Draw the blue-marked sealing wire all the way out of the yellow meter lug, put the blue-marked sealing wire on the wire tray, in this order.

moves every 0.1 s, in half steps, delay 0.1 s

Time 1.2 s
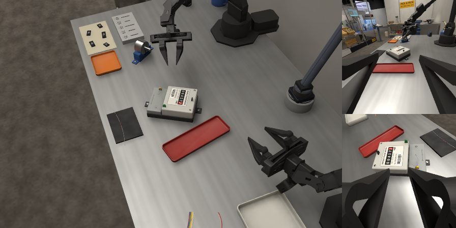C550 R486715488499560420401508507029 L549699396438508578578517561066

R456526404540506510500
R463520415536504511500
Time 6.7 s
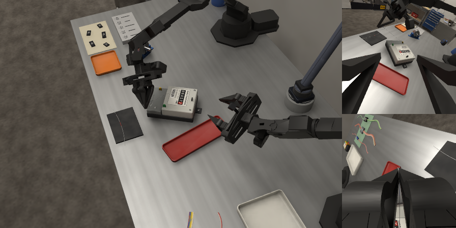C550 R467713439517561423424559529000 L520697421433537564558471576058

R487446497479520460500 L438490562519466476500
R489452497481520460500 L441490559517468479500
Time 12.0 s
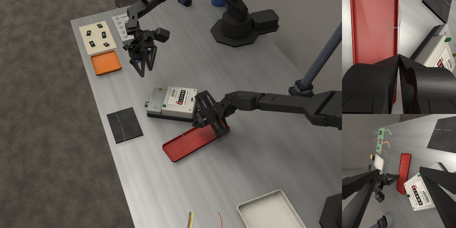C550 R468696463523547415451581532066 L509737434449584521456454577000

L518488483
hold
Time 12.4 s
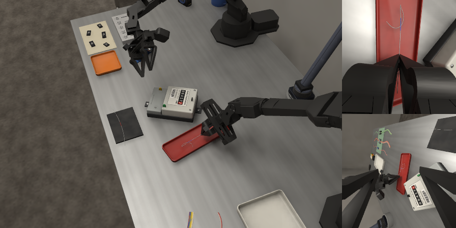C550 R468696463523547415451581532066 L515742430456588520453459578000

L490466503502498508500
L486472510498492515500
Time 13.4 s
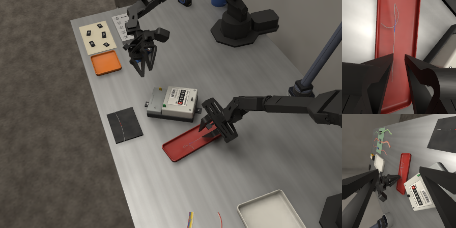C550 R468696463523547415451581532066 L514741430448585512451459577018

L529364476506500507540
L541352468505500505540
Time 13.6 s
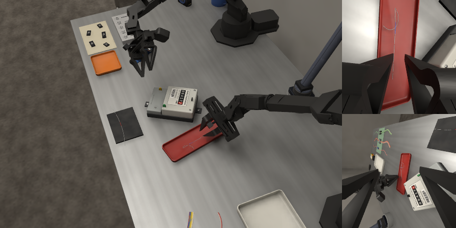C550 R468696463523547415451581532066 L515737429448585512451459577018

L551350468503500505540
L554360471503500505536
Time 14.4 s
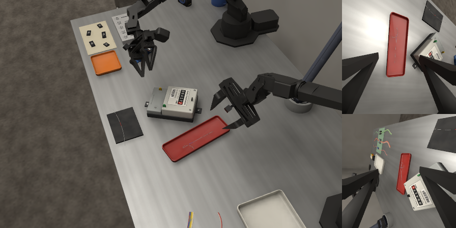C550 R468696463523547415451581532066 L525711421447584512451459577065

hold
hold
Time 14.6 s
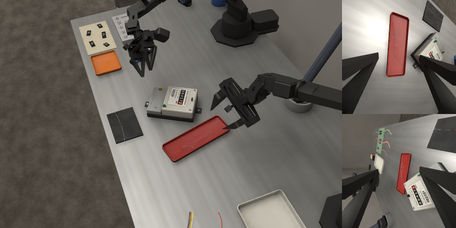C550 R468696463523547415451581532066 L525711421448584511451459577065

hold
hold
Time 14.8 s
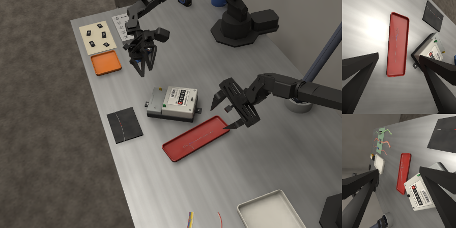C550 R468696463523547415451581532066 L525711421448584511451459577065

hold
hold
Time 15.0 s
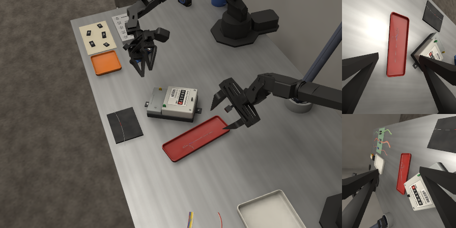C550 R468696463523547415451581532066 L526711421448584511451459577065

done
